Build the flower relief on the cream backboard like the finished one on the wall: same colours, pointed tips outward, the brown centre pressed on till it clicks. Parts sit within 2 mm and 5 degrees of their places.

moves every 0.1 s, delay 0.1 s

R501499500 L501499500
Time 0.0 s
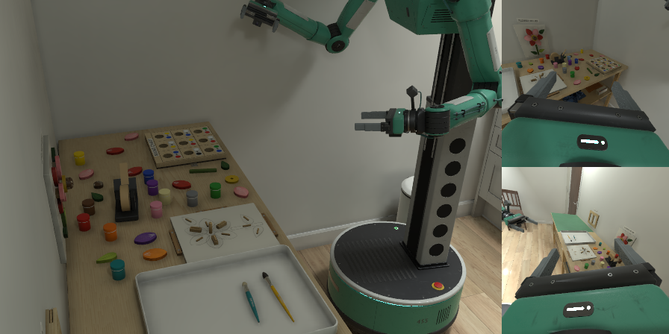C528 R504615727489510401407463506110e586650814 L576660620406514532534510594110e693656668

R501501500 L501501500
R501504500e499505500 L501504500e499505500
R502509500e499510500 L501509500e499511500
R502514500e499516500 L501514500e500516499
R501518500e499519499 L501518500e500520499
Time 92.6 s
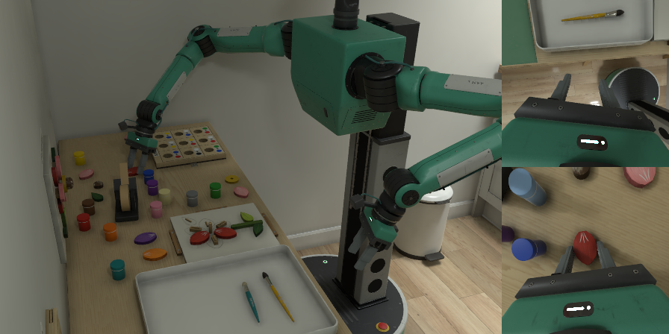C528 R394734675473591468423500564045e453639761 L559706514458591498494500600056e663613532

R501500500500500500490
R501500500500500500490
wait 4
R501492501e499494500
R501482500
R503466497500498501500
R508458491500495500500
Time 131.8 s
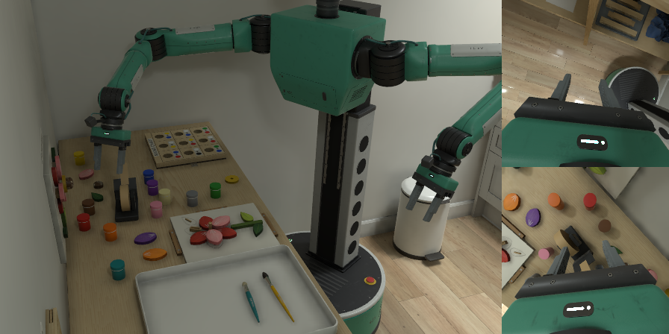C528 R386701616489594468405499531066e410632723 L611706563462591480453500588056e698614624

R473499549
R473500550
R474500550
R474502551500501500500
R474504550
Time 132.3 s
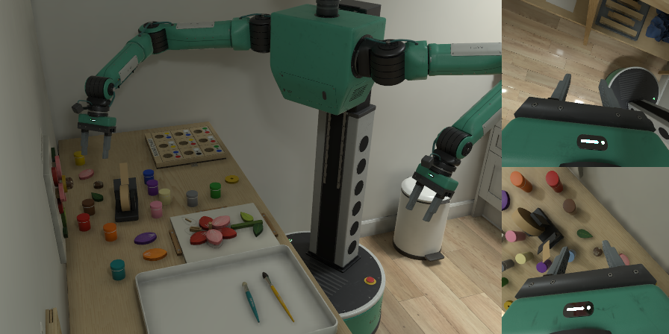C528 R371701641489594468405499531066e410631744 L611706563463591480453500588056e698613624

R474509549
R475516547e506502523
R478526541
R482533534
R489535523
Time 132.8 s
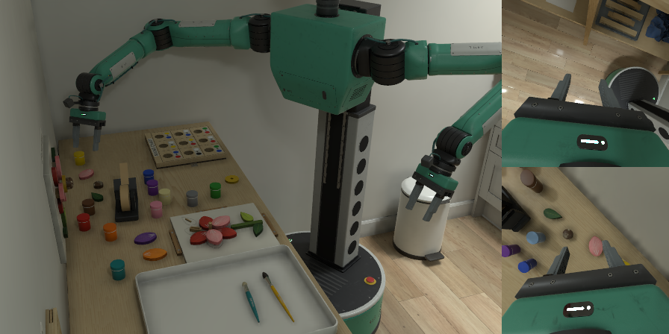C528 R357708666489594468405500532066e412633758 L611706563463591480453500588056e698613623

R495529511
R499520504
R500511502
hold
hold
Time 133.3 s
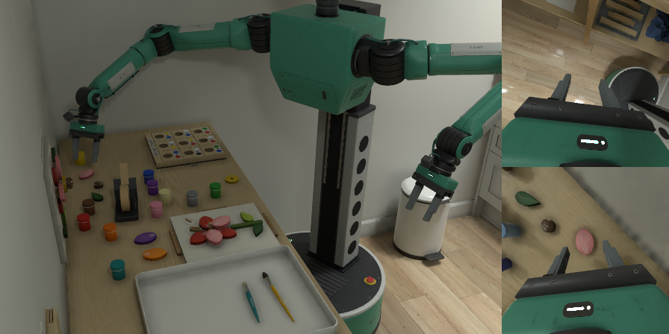C528 R353722672489594468405500532066e413638758 L610706563463591480453500588056e698613623

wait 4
R501499500
hold
hold
R501499500
hold
hold
R501505499
R500512496499501500500
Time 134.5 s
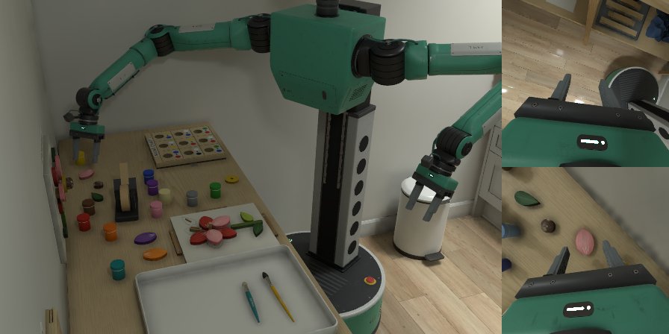C528 R353722672489594468405500532066e413638758 L611706563463591480453500588056e698613623

R500520493
R500523492500501500500
R500519494
R500513496
R500507498
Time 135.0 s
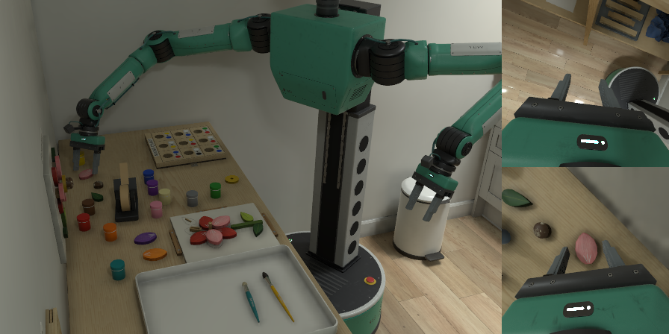C528 R353732669489594468406500533066e412643752 L610706563463591480453500588056e698613623

R500504499
hold
hold
R501499500500500500460
R501499500500500500460
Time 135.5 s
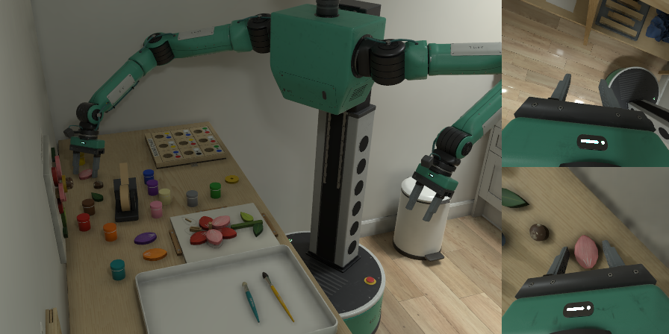C528 R353734668488594468406500533066e412644751 L611706563463591480453500588056e698613623

R501499500500500500460
R501499501500500500490
R500499501500500500490
R500499501500500500490
hold
hold
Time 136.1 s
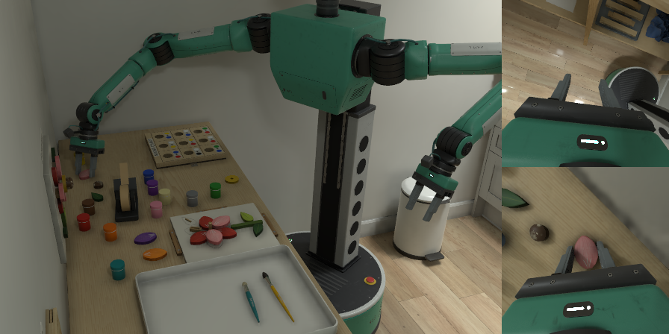C528 R353734668489594468406500533045e412644751 L611706563463591480453500588056e698613623

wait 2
R501491501
R501481501
R501466499500502500500e500483509
R502454497500503500500e499478509
R505448492500506500500
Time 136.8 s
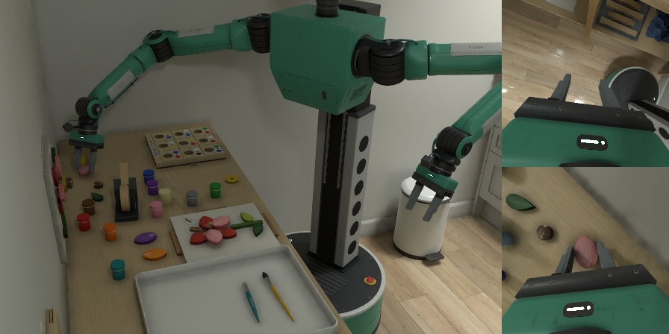C528 R353727667488594468406500534045e412640753 L610706563463591480453500588056e698613624

R509449486500508500500
R513454478500511500500
R516459471500514500500
R520468463500515500500
R522476459500515499500
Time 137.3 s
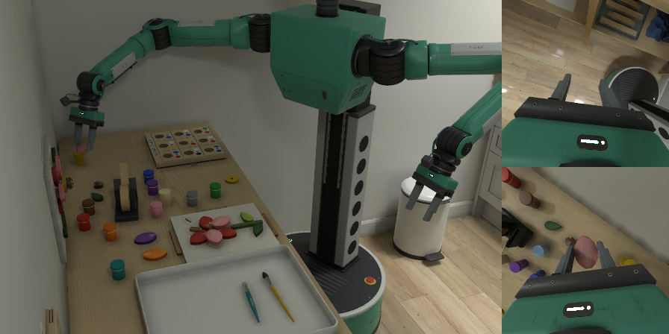C528 R358702658482594470414500550045e411630754 L611706563463591480453500588056e698613623

R525485456500514499500e494491467
R526491455500514500500
R527496454500515500500
R527498455500515500500
R529499456499515500500
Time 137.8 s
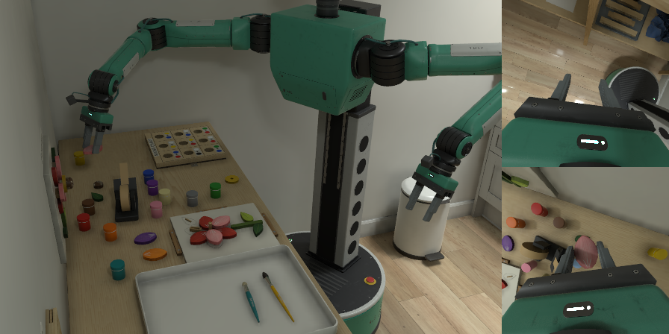C528 R371695635476594477430500572045e409627736 L611706563463591480453500588056e698613624

R532499459499515500500
R535499461500515500500
R537499462500515500500
R539499464500515500500e508497455
R542500467500515500500 Le499499497
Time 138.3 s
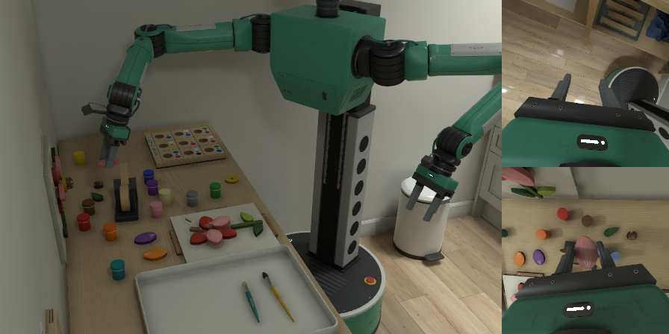C528 R389695613470594484452500588045e411627713 L611706563463591480453500588056e698613624

R543499470500514500500
R545499472499514499500
R546500475499515499500
R547499477500515500500
R548501479500515500500
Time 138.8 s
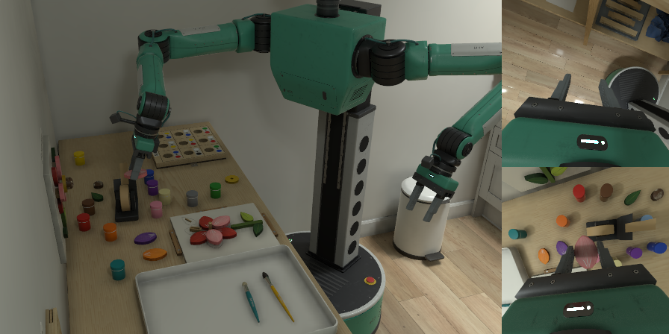C528 R413695597467594492478500598045e418626692 L611706563463591480453500588056e698613624

R549503480500515500500
R549507480500515500500
R547513481500514500500
R543522482500513499500
R538530484500512499500
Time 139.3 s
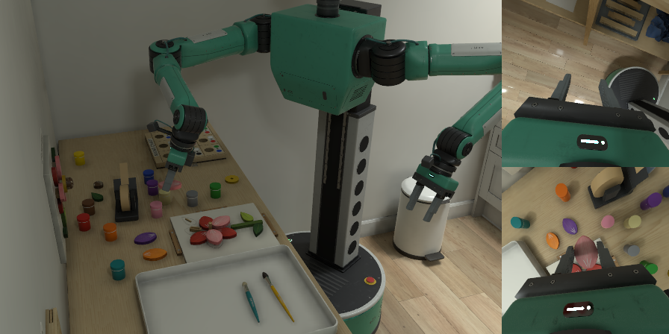C528 R439698586465594502505500600045e430630672 L611706563463591480453500588056e698613624

R530539489499510500500
R521544492499507500500
R512539496
R506530499500501500500
R502518501
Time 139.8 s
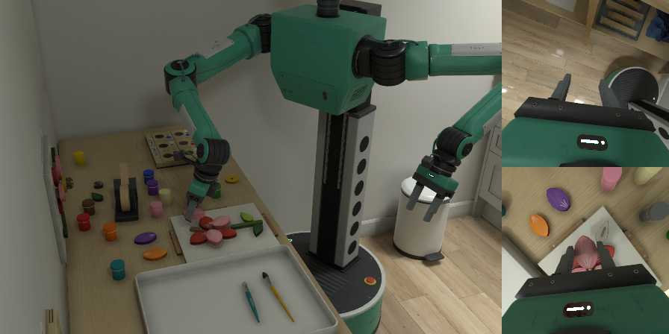C528 R453718580466594508521499598045e442643661 L611706563463591480453500588056e698613624

R500511501
hold
hold
hold
R500499502
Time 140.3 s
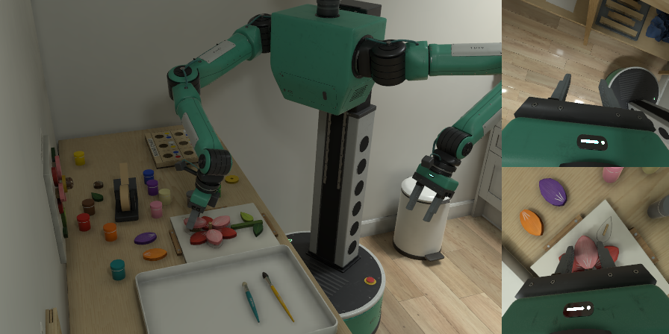C528 R454724580466594508521500598045e444646660 L611706563463591480453500588056e698613624

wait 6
R499499502
hold
hold
hold
R501502501
R502505501500499500500
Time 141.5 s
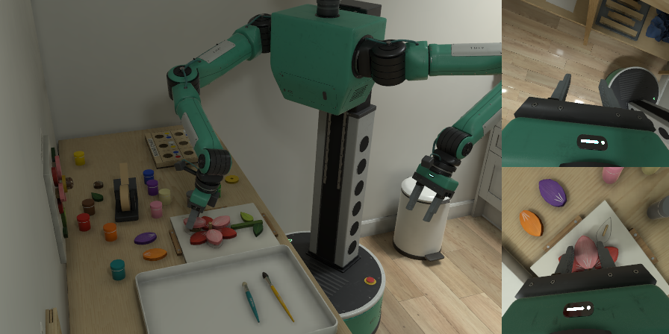C528 R453724580466594508521500598045e444646661 L611706563463591480453500588056e698613624

R502505501
R501503501
R500503501
R500503501
R500503501
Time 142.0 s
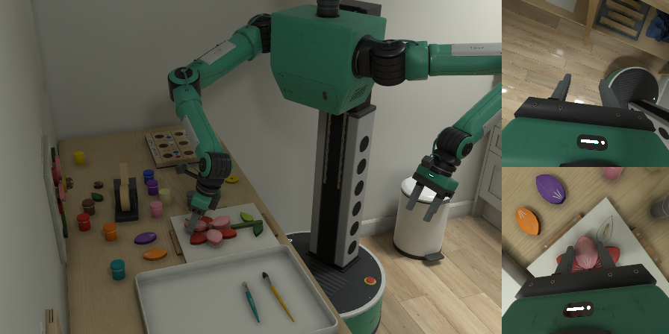C528 R454727580466594508520499598045e445647660 L611706563463591480453500588056e698613624

R500502501
R500501501
hold
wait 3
R500500501499500500511
hold
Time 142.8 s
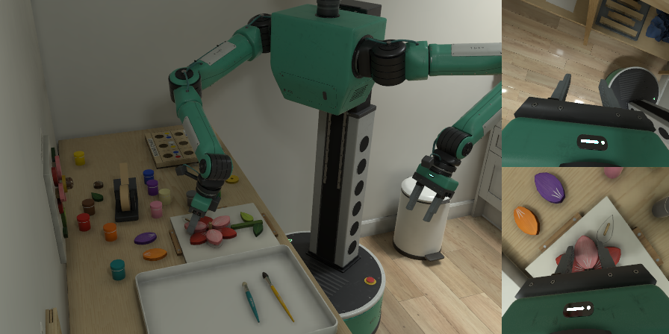C528 R454728580466594508520499598045e445648660 L611706563463591480453500588056e698613624

hold
R500499502
R502496501
R505490500
R515483498500499500512
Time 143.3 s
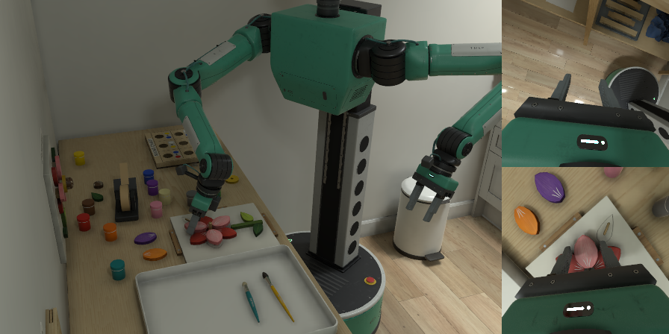C528 R454727580466594507520500598056e445648660 L611706563463591480453500588056e698613624

R530481494500498500500
R542482496500496500500
R547485502500494500500
R541489516500492500500
R531492533500491500500
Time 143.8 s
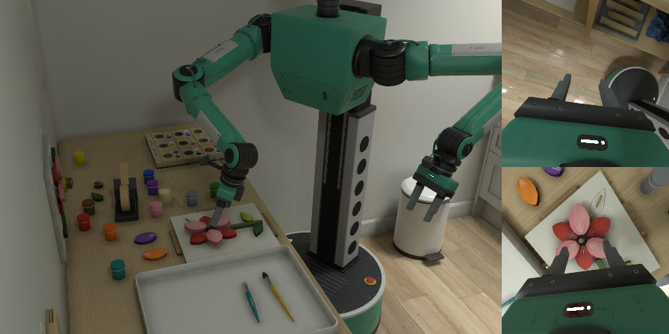C528 R473719579466594505513500599068e449644656 L611706563462591480453500588056e698613624

R520495546500491500500
R513498552500491500500e475494523
R508499554500492500500
R505499553501492500500
R503500554501491499500
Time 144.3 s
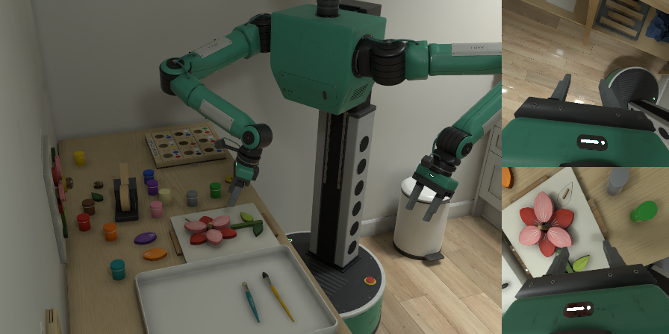C528 R481717604465594498497501600068e438642666 L611706563462591480453500588056e698613624

R502500554501491500500
R502500555501492500500
R502500555500492500500
R502501554500491500500e483497528
R503502554501491500500e484497527
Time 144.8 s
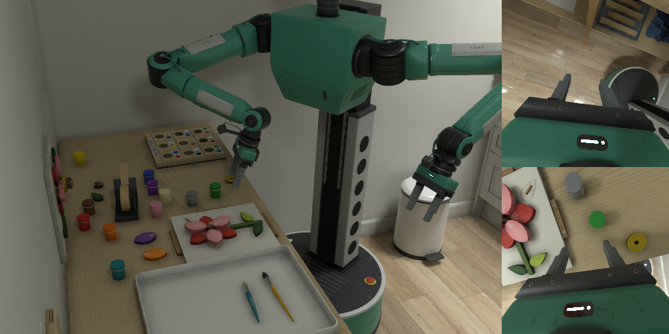C528 R482717632466594493481501598068e426641681 L611706563462591480453500588056e698613623

R503503553501492500500e486500527
R502504553501494500500e488502527
R502506546501496500500
R502508536500498500500
R501508523
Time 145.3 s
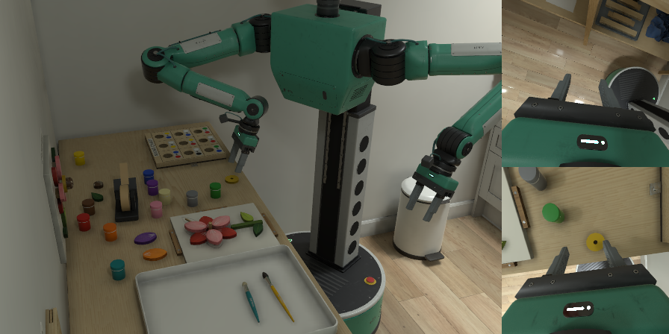C528 R483719658467594489469500595068e418641695 L611706563462591480453500588056e697613623

R500507512
R500505506
hold
R500500501
hold
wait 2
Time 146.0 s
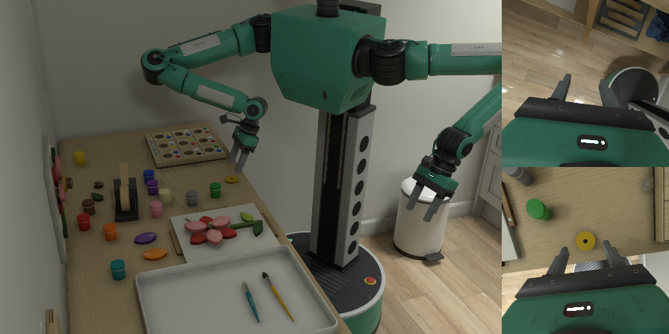C528 R483722662467594489469500595068e417644699 L611706563463591480453500588056e697613623

R498505500
R496512499
R494519499e501506502
R493522499
R494519499
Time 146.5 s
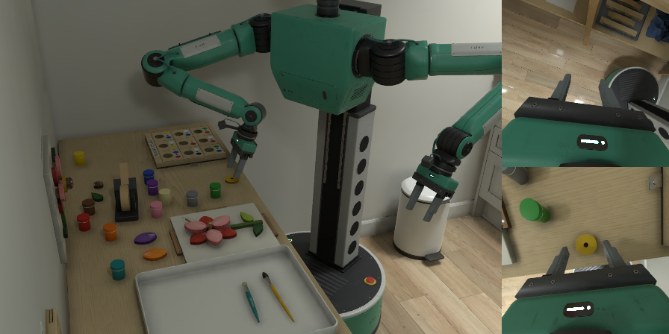C528 R481728661467594489469500595068e418646699 L611706563463591480453500588056e697613623

R495513500
R497507501
R499504501
hold
hold
